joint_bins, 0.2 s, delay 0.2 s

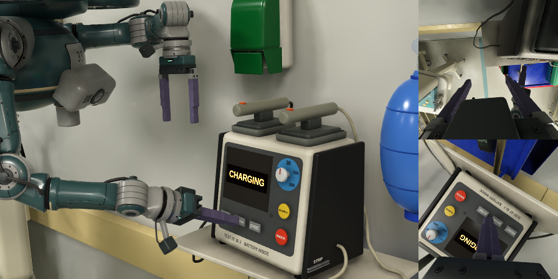R joints 2 16 -9 83 -114 25 91, 453 -145 1182, 82 42 -39, -57 65 -50, 0. L joints 91 14 -80 86 91 -97 119, 349 18 1375, 0 -6 -100, 73 -69 4, 80. Torso joints 937. Camera 424 -1229 1585, -1 98 -21, 100 0 -4

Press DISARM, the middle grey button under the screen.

128 122 129 127 117 129 133 1 128 128 128 128 128 128 128 255 128
